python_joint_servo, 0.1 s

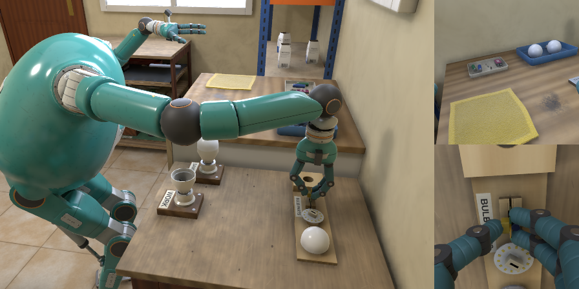R joints 95 77 -55 58 -92 95 -155, 602 -495 49, 1 1 -100, 93 -38 0, 5, tips 0 -12 145, 12 10 147, -12 11 147. L joints 14 63 51 138 -80 46 -104, 443 275 285, 75 -66 -7, -66 -73 -15, 126, tips 0 75 145, 12 -74 147, -12 -74 147. Torso joints 356. Base. Camera 235 -1091 538, 19 86 -48, 98 -22 0
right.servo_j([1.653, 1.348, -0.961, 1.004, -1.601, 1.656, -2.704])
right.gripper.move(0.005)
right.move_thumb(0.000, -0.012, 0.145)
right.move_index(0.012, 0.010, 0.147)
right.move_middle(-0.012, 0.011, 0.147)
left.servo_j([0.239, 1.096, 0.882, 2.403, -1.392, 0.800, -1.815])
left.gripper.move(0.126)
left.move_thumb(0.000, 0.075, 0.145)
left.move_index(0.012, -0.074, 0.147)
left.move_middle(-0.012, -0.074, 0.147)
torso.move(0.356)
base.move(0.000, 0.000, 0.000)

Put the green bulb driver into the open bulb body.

right.servo_j([1.627, 1.474, -0.922, 1.224, -1.583, 1.635, -2.463])
right.gripper.move(0.000)
right.move_thumb(0.000, -0.003, 0.142)
right.move_index(0.012, 0.003, 0.144)
right.move_middle(-0.012, 0.003, 0.144)
left.servo_j([0.238, 1.095, 0.885, 2.405, -1.391, 0.800, -1.814])
